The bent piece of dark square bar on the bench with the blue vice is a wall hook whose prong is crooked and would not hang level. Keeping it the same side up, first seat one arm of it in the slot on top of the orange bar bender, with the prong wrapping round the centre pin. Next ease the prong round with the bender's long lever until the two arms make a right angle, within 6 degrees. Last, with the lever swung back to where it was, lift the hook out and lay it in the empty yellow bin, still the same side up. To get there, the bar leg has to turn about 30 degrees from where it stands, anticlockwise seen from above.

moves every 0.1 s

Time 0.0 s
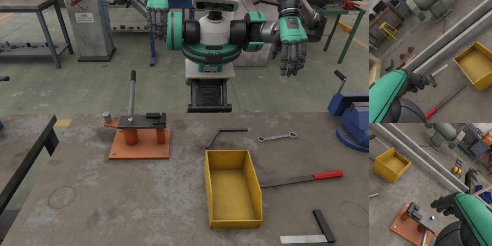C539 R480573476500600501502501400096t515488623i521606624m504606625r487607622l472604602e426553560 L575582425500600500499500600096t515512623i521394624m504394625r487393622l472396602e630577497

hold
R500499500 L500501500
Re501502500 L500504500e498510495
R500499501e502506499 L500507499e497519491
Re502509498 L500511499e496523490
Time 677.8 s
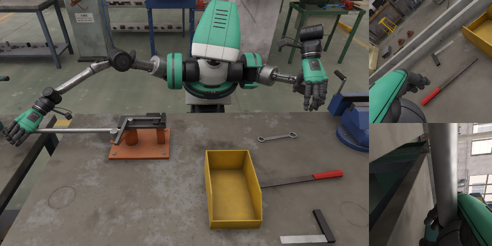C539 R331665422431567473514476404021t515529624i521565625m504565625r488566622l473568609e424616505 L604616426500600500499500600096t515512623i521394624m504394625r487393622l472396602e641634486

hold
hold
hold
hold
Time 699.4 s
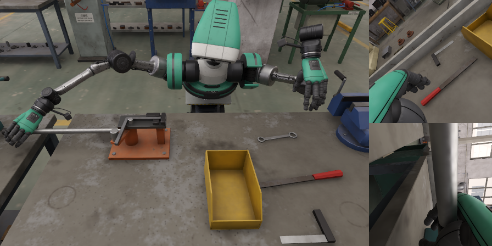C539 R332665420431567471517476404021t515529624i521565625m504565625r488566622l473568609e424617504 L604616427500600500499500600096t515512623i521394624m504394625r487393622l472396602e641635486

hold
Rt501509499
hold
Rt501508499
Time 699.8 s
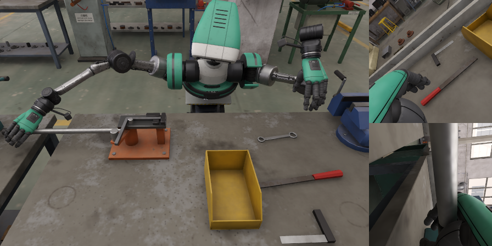C539 R332665420431567471517476404020t514529624i521565625m504565625r488566622l473568609e424617504 L604616427500600500499500600096t515512623i521394624m504394625r487393622l472396602e641635486

hold
Rt502509499
hold
hold
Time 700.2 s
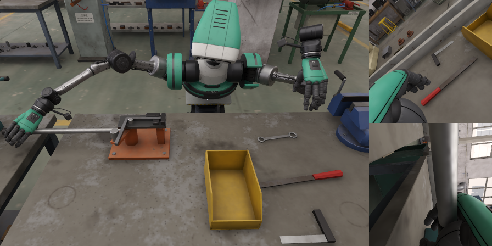C539 R332665420431567471517476404021t515529624i521565625m504565625r488566622l473568609e424617504 L604616427500600500499500600096t515512623i521394624m504394625r487393622l472396602e641635486

Rt502508499
hold
hold
hold
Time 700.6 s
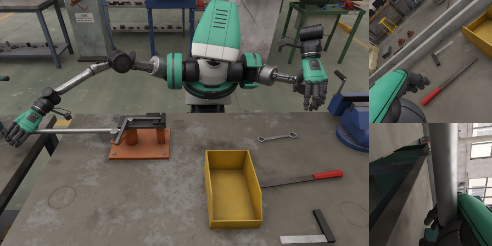C539 R332665420431567471517476404021t515529624i521565625m504565625r488566622l473568609e424617504 L604616427500600500499500600096t515512623i521394624m504394625r487393622l472396602e641635486

hold
hold
R506501485t501509500
hold
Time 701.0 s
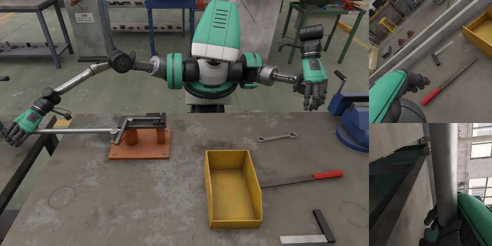C539 R332665420431567471517476404021t515528624i521565625m504565625r488566622l473568609e424617504 L604616427500600500499500600096t515512623i521394624m504394625r487393622l472396602e641635486

hold
hold
Rt501511498
hold
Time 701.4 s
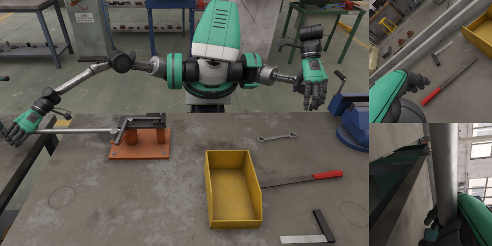C539 R332665420431567471517476404022t515528625i521565625m504565625r488566622l473568609e424617504 L604616427500600500499500600096t515512623i521394624m504394625r487393622l472396602e641635486

hold
hold
hold
hold
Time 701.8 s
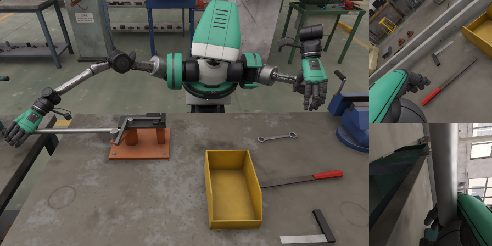C539 R332665420431567471517476404020t515530625i521565625m504565625r488566622l473568609e424617504 L604616427500600500499500600096t515512623i521394624m504394625r487393622l472396602e641635486

Rt501508499
hold
hold
hold
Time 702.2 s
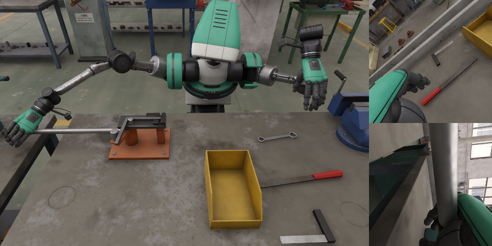C539 R332665420431567471517476404021t515529625i521565625m504565625r488566622l473568609e424617504 L604616427500600500499500600096t515512623i521394624m504394625r487393622l472396602e641635486

hold
Rt501508499
hold
hold
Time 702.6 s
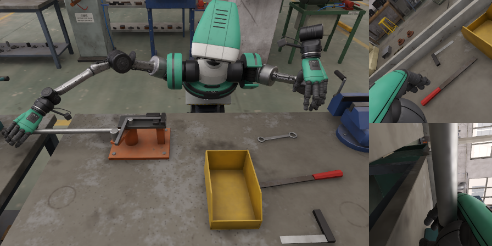C539 R332665420431567471517476404021t515529625i521565625m504565625r488566622l473568609e424617504 L604616427500600500499500600096t515512623i521394624m504394625r487393622l472396602e641635486

Rt502507499
hold
hold
hold
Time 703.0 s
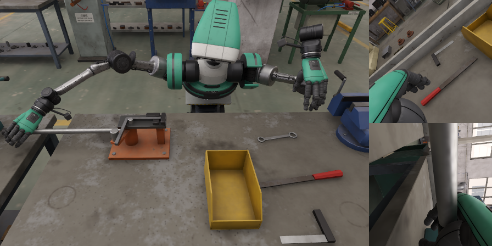C539 R332665420431567471517476404022t515528624i521565625m504565625r488566622l473568609e424617504 L604616427500600500499500600096t515512623i521394624m504394625r487393622l472396602e641635486

Rt501508499
R506501485504505500500
hold
R506501485
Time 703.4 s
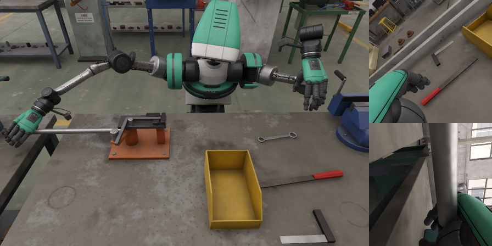C539 R332665420432567470518476405022t515528624i521565625m504565625r488566622l473568609e423618504 L604616427500600500499500600096t515512623i521394624m504394625r487393622l472396602e641635486

hold
Rt501509499
hold
hold
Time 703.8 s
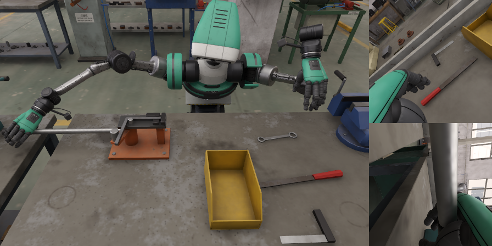C539 R332665420432567470518476405022t515528624i521565625m504565625r488566622l473568609e423618504 L604616427500600500499500600096t515512623i521394624m504394625r487393622l472396602e641635486

hold
hold
hold
hold
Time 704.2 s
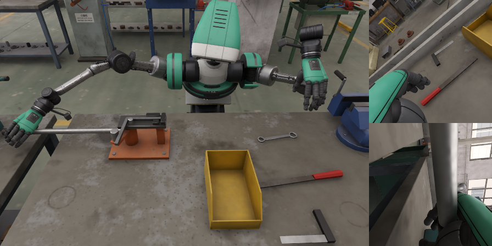C539 R332665420431567470518476405022t515528624i521565625m504565625r488566622l473568609e423618504 L604616427500600500499500600096t515512623i521394624m504394625r487393622l472396602e641635486

Rt501510498
hold
hold
R506501485t501508499
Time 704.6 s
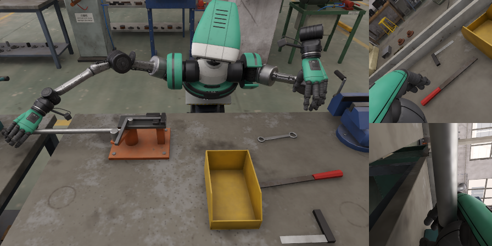C539 R332665420432567470518476405020t515530624i521565625m504565625r488566622l473568609e424618504 L604616427500600500499500600096t515512623i521394624m504394625r487393622l472396602e641635486

hold
hold
hold
Rt501507500
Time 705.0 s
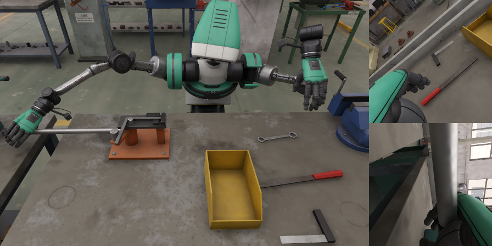C539 R332665420431567470518476405020t515530624i521565625m504565625r488566622l473568609e423618504 L604616427500600500499500600096t515512623i521394624m504394625r487393622l472396602e641635486

hold
hold
hold
Rt502510499
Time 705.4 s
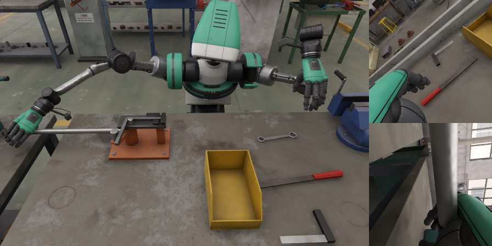C539 R332665420432567470518476405023t514527625i521565625m504565625r488566622l473568609e423618504 L604616427500600500499500600096t515512623i521394624m504394625r487393622l472396602e641635486

Rt502511499
hold
Rt502511498
R507501485t502511498
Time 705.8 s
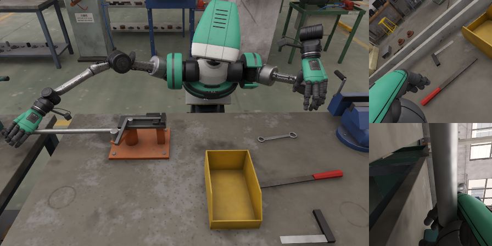C539 R332665420431567470518476405022t515528625i521565625m504565625r488566622l473568609e423618504 L604616427500600500499500600096t515512623i521394624m504394625r487393622l472396602e641635486

hold
hold
hold
hold
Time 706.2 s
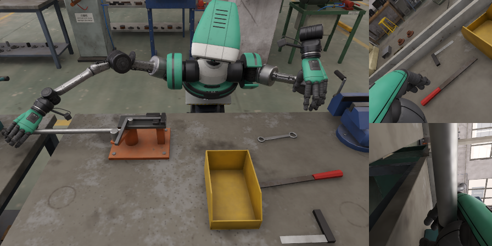C539 R332665420432567470518476405020t515530624i521565625m504565625r488566622l473568609e424618504 L604616427500600500499500600096t515512623i521394624m504394625r487393622l472396602e641635486

hold
Rt502508499
hold
hold
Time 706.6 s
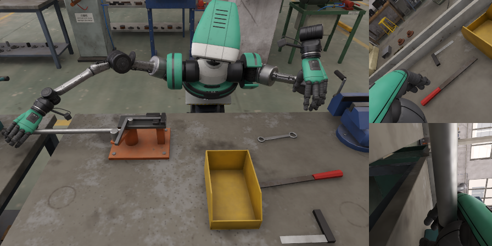C539 R332665420432567471518476405020t515530624i521565625m504565625r488566622l473568609e424618504 L604616427500600500499500600096t515512623i521394624m504394625r487393622l472396602e641635486

hold
hold
Rt502507499
hold
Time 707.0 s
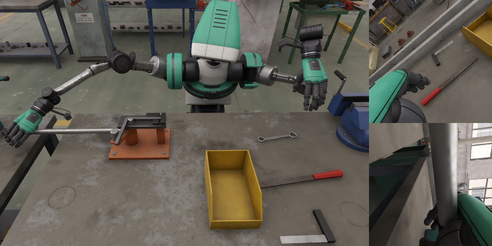C539 R332665420432567471518476405020t515530624i521565625m504565625r488566622l473568609e424618504 L604616427500600500499500600096t515512623i521394624m504394625r487393622l472396602e641635486

R507501484
hold
hold
Rt502508500
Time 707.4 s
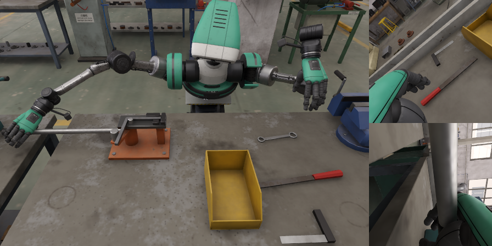C539 R332665420432567470518476405021t515529624i521565625m504565625r488566622l473568609e424618504 L604616427500600500499500600096t515512623i521394624m504394625r487393622l472396602e641635486

hold
hold
hold
hold
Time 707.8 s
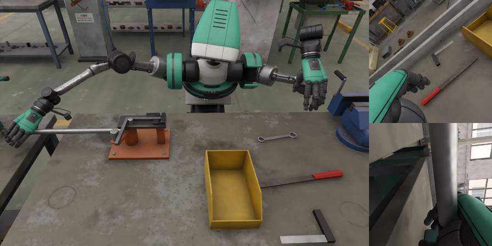C539 R332665420432567470518476405023t515527625i521565625m504565625r488566622l473568609e424618504 L604616427500600500499500600096t515512623i521394624m504394625r487393622l472396602e641635486

Rt502510498
Rt502511498
hold
hold
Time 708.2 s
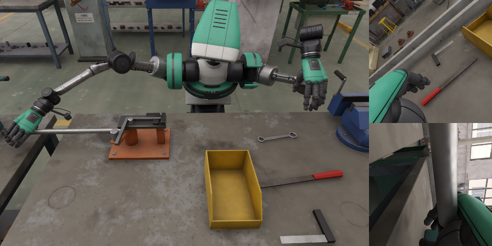C539 R332665420432567470518476405021t515529624i521565625m504565625r488566622l473568609e424618504 L604616427500600500499500600096t515512623i521394624m504394625r487393622l472396602e641635486

hold
hold
hold
hold
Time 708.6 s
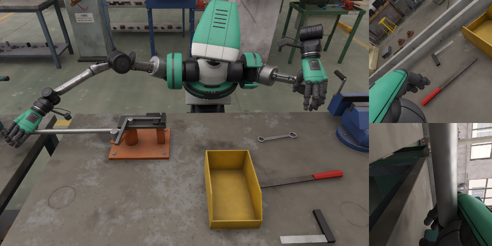C539 R332665420432567470518476405021t515529624i521565625m504565625r488566622l473568609e424618504 L604616427500600500499500600096t515512623i521394624m504394625r487393622l472396602e641635486

hold
hold
R507501484
hold
